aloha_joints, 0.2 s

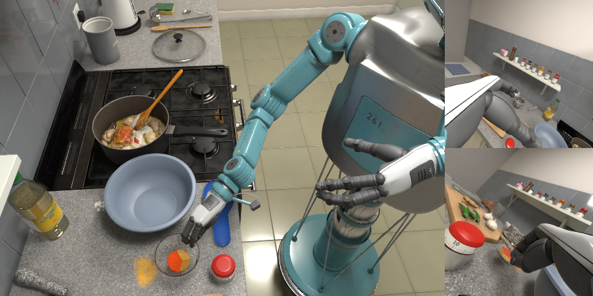R joints 27 24 -37 87 -17 -33 53, 612 -176 70, 57 6 -82, 81 9 58, 0, tips 15 41 124, 22 52 125, 6 54 125. L joints 75 36 -41 134 -131 84 -60, 436 39 476, 26 -86 -44, -96 -29 -2, 96, tips 15 12 123, 21 -106 124, 4 -106 125. Torso joints 437. Camera 802 185 941, -40 -49 -77, -77 64 -1
[1.313, 0.623, -0.714, 2.344, -2.288, 1.464, -1.053, 1.00, 0.015, 0.012, 0.123, 0.021, -0.106, 0.124, 0.004, -0.106, 0.125, 0.464, 0.422, -0.651, 1.522, -0.293, -0.578, 0.933, 0.00, 0.015, 0.041, 0.124, 0.022, 0.052, 0.125, 0.006, 0.054, 0.125, 0.437]

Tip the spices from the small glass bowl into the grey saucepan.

[1.313, 0.623, -0.714, 2.344, -2.288, 1.465, -1.053, 1.00, 0.015, 0.012, 0.123, 0.021, -0.106, 0.124, 0.004, -0.106, 0.125, 0.510, 0.472, -0.665, 1.637, -0.186, -0.689, 0.879, 0.00, 0.020, 0.075, 0.105, 0.019, 0.029, 0.112, 0.005, 0.040, 0.118, 0.437]
